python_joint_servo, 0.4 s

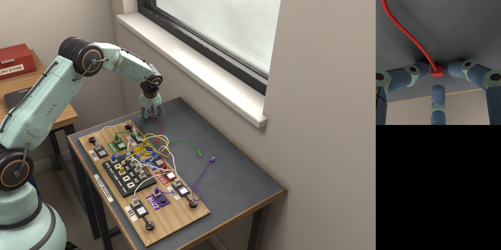R joints 2 42 79 24 40 -130, 619 47 19, 20 26 -95, -38 91 17, 27, tips 0 -22 146, 19 11 146, -18 10 146. Torso joints 228. Base. Camera -310 -828 934, 64 46 -61, 59 -81 0
arm.servo_j([0.029, 0.730, 1.384, 0.427, 0.698, -2.272])
arm.gripper.move(0.027)
arm.move_thumb(0.000, -0.022, 0.146)
arm.move_index(0.019, 0.011, 0.146)
arm.move_middle(-0.018, 0.010, 0.146)
torso.move(0.228)
base.move(0.000, 0.000, 0.000)

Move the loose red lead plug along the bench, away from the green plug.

arm.servo_j([0.028, 0.716, 1.385, 0.420, 0.708, -2.264])
arm.gripper.move(0.029)
arm.move_thumb(0.000, -0.023, 0.146)
arm.move_index(0.019, 0.012, 0.147)
arm.move_middle(-0.019, 0.011, 0.147)
